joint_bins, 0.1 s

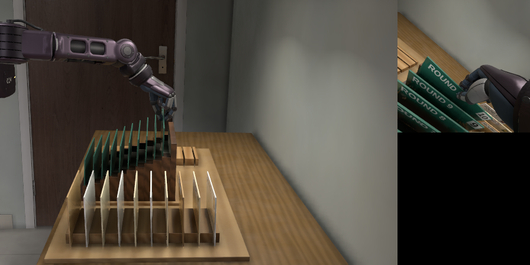R joints 110 60 -114 88 -96 46 -148, 598 -303 221, 6 7 -100, 100 4 7, 0, tips 12 33 104, 19 45 105, 5 44 106, -8 36 47, -18 35 43. Torso joints 653. Base. Camera 567 -1555 521, 10 96 -26, 100 -9 4

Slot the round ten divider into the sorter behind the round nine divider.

129 127 125 129 126 128 131 2 128 128 128 128 128 128 128 128 128 128 128 128 128 128 128 127 128 128 128
